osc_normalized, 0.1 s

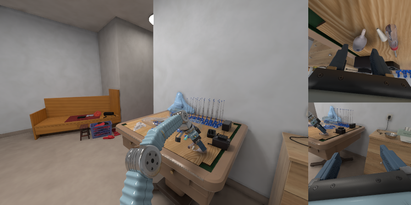R 316 -256 170, 90 44 -7, 44 -86 26, 94. L 662 303 47, 47 -38 -80, 64 77 0, 54. Camera 37 66 420, 69 70 -18, 71 -70 0

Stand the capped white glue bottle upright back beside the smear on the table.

[0.000, 0.000, 0.000, 0.000, 0.000, 0.000, -1.00, 0.002, -0.005, -0.032, 0.000, 0.000, 0.000, -0.15]
